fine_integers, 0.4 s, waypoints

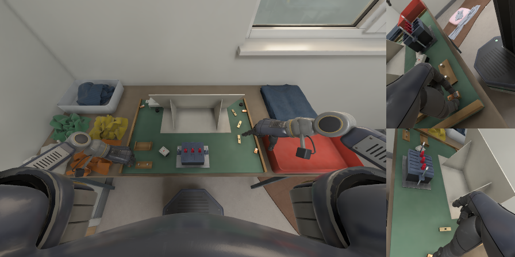R 340 -266 986, 0 0 -100, 58 82 0, 70, tips 15 -11 123, 15 104 124, 7 43 75, -10 40 66, -21 39 60. L 293 322 825, 0 0 -100, 3 100 0, 2, tips 15 -34 124, 16 -58 125, 6 -44 72, -10 -40 64, -21 -39 57. Base. Head 0 58. Camera 101 0 1472, 53 0 -85, 0 -100 0
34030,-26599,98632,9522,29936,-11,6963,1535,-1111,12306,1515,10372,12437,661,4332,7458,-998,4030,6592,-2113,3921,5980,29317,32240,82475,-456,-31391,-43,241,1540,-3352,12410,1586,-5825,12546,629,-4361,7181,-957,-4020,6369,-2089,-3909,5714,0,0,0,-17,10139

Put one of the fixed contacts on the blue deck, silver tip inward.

35272,-30524,97660,13877,28213,-25,4086,1539,1328,12477,1519,8983,12509,662,4275,7485,-1003,4033,6505,-2170,3904,5913,29522,31364,87345,-340,-31384,-30,0,1523,-4192,12246,1670,-5058,12365,634,-4372,6712,-952,-4022,5897,-2076,-3987,5355,1,0,0,-17,10136
